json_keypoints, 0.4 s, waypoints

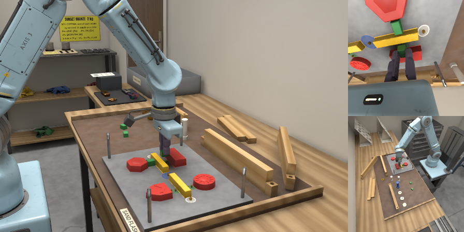R 494 -45 64, 0 0 -100, 0 100 0, 14. Base. Camera 162 -840 445, 39 86 -32, 91 -41 1
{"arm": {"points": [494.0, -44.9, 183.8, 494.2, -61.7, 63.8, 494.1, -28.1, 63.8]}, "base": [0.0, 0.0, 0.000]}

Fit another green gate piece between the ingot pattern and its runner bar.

{"arm": {"points": [494.3, -44.7, 175.0, 494.5, -54.7, 55.0, 494.5, -34.7, 55.0]}}
